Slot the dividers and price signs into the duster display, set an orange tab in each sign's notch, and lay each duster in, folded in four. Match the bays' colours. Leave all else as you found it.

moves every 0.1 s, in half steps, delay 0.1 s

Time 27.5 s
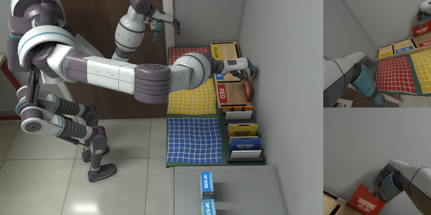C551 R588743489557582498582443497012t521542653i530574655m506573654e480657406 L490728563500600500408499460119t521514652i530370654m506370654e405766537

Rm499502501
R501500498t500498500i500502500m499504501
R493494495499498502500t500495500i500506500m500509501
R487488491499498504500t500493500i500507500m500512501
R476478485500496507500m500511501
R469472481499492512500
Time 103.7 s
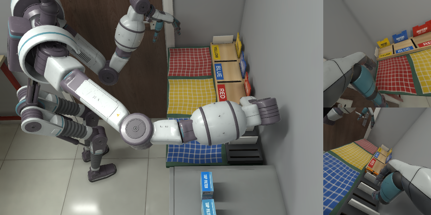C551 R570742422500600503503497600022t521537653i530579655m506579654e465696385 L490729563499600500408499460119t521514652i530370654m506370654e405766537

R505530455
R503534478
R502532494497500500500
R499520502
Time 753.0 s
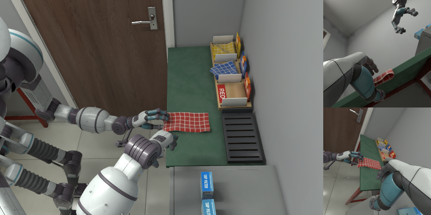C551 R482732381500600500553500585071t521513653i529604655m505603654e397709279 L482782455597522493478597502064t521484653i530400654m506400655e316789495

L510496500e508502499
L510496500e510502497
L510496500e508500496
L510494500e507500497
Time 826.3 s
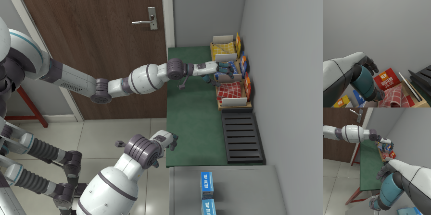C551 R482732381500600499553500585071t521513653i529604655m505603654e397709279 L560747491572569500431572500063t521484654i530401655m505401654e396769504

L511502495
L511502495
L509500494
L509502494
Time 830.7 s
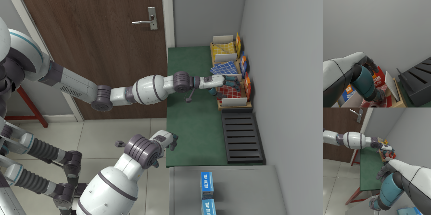C551 R482732381500600500553500585071t521513653i529604655m505603654e397709279 L566758479572569500431572500063t521484654i530401655m505401654e400769491

hold
L500494500
L500488500
L499482502e505494513
L499478502e507492522
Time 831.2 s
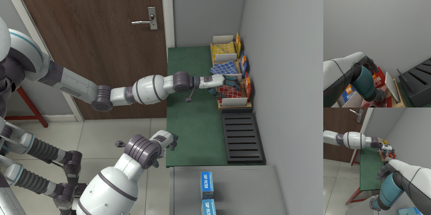C551 R482732381500600500553500585071t521513653i529604655m505603654e397709279 L566757479572569500431572500063t521484654i530401655m505401654e400769491

L500472503e508488530
L499468504499500502500e509488526
L494470505e506492519
L490476507499500504500
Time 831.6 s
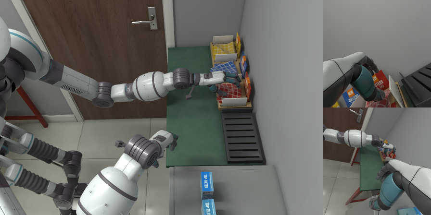C551 R482732381500600500553500585071t521513653i529604655m505603654e397709279 L566751480572570500430572500063t521484654i530401655m505401654e401767496

L485480511501500506500
L482480514500500507500
L480484518499500509500
L479484519500500510500
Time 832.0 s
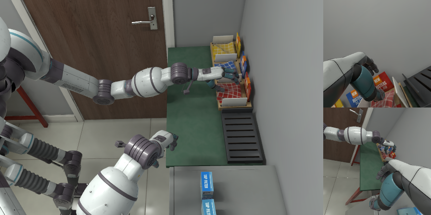C551 R482732381500600500553500585071t521513653i529604655m505603654e397710279 L563746482569572500428569500063t521484654i530401655m505401654e401766500

L477484518500502510500
L477484518500502510500
L479484519500500510500
L478486521500500510500
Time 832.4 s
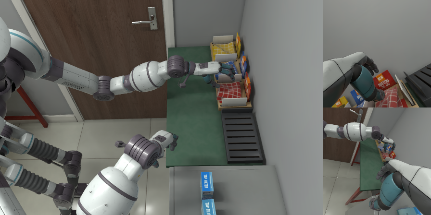C551 R482732381500600500553500585071t521513653i529604655m505603654e397710279 L558743486564577499423564500063t521484654i530401655m505401654e401765506

L479486522500500510500
L481488523500500510500
L483488524500500510500
L481490526499500512500
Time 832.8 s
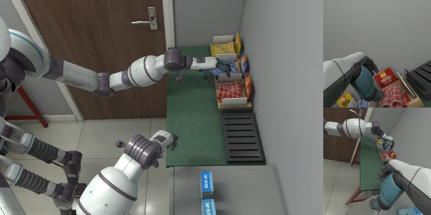C551 R482732381500600500553500585071t521513653i529604655m505603654e397710279 L553740491558581500419558500063t521484654i530401655m505401654e400763511

L483488524499500512500
L483488524500500510500
L484488523500500510500
L486490520500500510500
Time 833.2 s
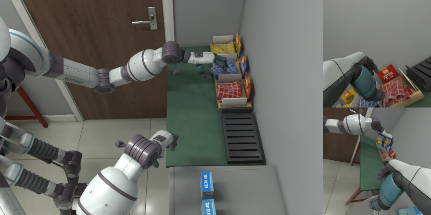C551 R482732381500600500553500585071t521513653i529604655m505603654e397709279 L549738496552586500414552500063t521484654i530401655m505401654e401761516

L490492515500500507500
L493496510499500504500
hold
hold
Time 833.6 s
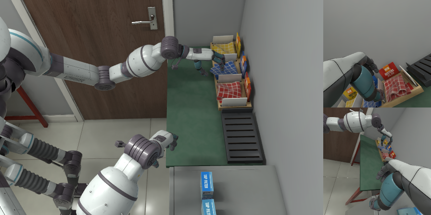C551 R482732381500600500553500585071t521513653i529604655m505603654e397710279 L546737499547588499412547500063t521484654i530401655m505401654e401759519

L500500500
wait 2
L501504506
L501508513501498496500
L499514522500496493500
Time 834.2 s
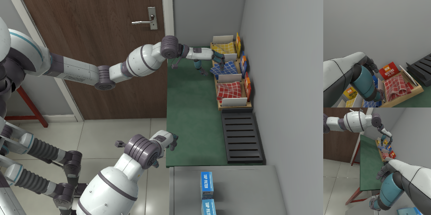C551 R482732381500600500553500585071t521513653i529604655m505603654e397709279 L546737500547588499412547500063t521484654i530401655m505401654e401759519

L499518529501494491500
L500520534501494491500
L499524539501494488500
L500524542502492487500
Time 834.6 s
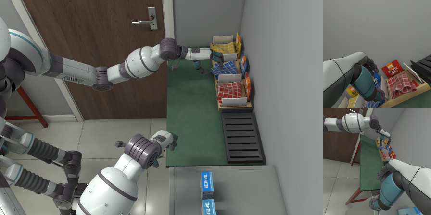C551 R482732381500600500553500585071t521513653i529604655m505603654e397710279 L547740506552585502415552497063t521484654i530401655m505401654e397762520

L500526542502492487500
L501524540502494487500
L501528540501494488500
L501528540501492488500
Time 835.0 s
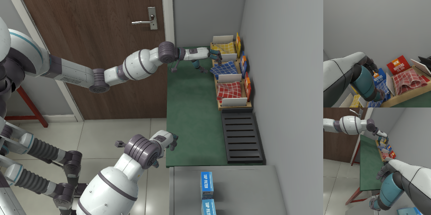C551 R482732381500600500553500585071t521513653i529604655m505603654e397709279 L547745515560580505420560494063t521484654i530401655m505401654e390766521

L502530536501492488500
L504532530502492487500
L505538528501492488500
L507540522503494490500
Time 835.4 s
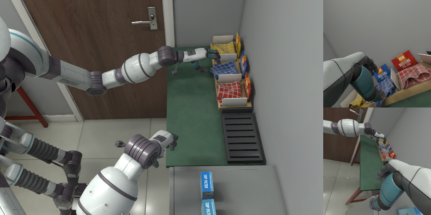C551 R482732381500600500553500585071t521513653i529604655m505603654e397709279 L548751523566574509426567490063t521484654i530401655m505401654e386770518

L508542520503494490500
L507540517501494491500
L505536513502494494500
L505526511502496494500
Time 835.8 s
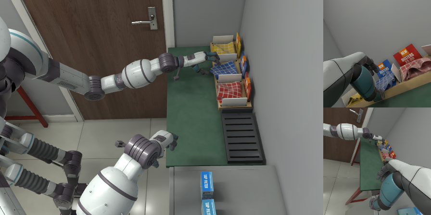C551 R482732381500600500553500585071t521513653i529604655m505603654e397709279 L549760528571570513432572487063t521484654i530401655m505401654e383773513

L503518507501496496500
L502508504
L500504500
hold
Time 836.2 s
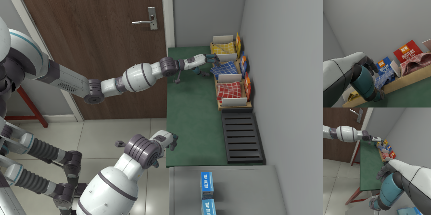C551 R482732381500600500553500585071t521513653i529604655m505603654e397709279 L550764529572567515434574486063t521484654i530401655m505401654e383775509

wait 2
L502500501
L504500501
L506502502
L509502501501500498500
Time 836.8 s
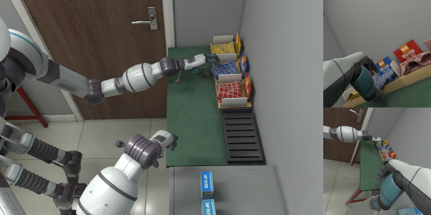C551 R482732381500600500553500585071t521513653i529604655m505603654e397709279 L550764529572567515434574486063t521484654i530401655m505401654e383775509

L509502501
L509504501
L510504503
L510504503
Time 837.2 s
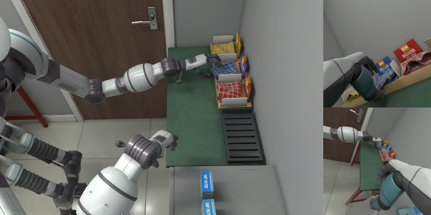C551 R482732381500600500553500585071t521513653i529604655m505603654e397709279 L552764530573567515435574486063t521484654i530401655m505401654e384774509

L510504503
L509504501
L508502503
L507500505
